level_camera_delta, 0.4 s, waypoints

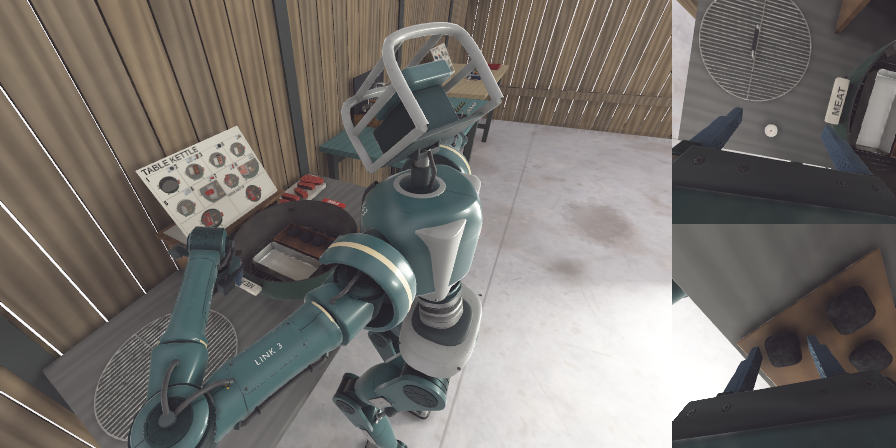R 145 824 954, 0 100 0, -63 0 78, 64. L -319 556 459, -26 95 16, 53 0 85, 110. Base. Camera 856, -4 61 79, 100 7 0

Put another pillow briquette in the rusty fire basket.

R500503500500500500451 B500500500
